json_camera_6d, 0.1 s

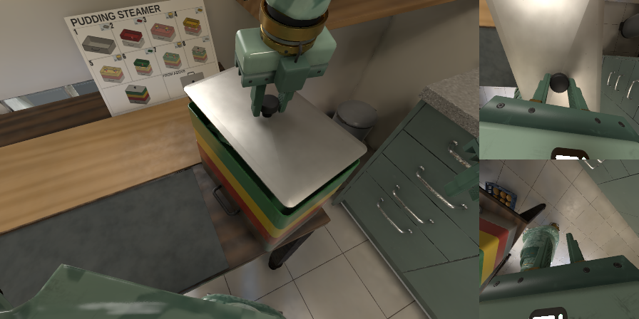R 378 52 358, 0 58 81, 98 18 -13, 28. L 48 -89 354, -5 43 90, 97 -19 15, 33. Base. Head 12 55. Camera 1308, 0 -57 -82
{"right": {"position": [0.378, 0.052, 0.358], "rotation": [0.221, -0.794, 0.566, 0.975, 0.182, -0.125], "gripper": 0.028}, "left": {"position": [0.048, -0.089, 0.354], "rotation": [-0.237, -0.880, 0.412, 0.970, -0.192, 0.148], "gripper": 0.033}, "base": [0.000, 0.000, 0.000], "head": [0.212, 0.959]}

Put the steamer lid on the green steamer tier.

{"right": {"position": [0.378, 0.052, 0.358], "rotation": [0.221, -0.794, 0.566, 0.975, 0.182, -0.126], "gripper": 0.028}, "left": {"position": [0.048, -0.084, 0.360], "rotation": [-0.239, -0.875, 0.422, 0.970, -0.196, 0.143], "gripper": 0.023}, "base": [0.000, 0.000, 0.000], "head": [0.214, 0.958]}
